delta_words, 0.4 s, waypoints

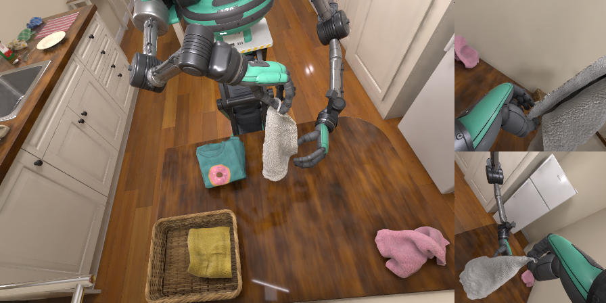R 34 381 369, 20 97 -15, 91 -13 39, 0, tips 12 48 121, 20 54 125, 3 57 126, -13 49 122, -28 51 109. L 86 615 370, -94 14 -30, -30 0 95, 24, tips 15 -27 124, 21 -66 125, 4 -67 125, -13 -66 122, -28 -68 110. Base. Camera 1556, -17 82 55, 98 20 0

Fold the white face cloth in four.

R right 0 tipaway 0t508526485i499481491m502488494r500501500l500500500 L left 3 up 1 near 1 close 15t501484496i500508498m500504499r500505500l500505500
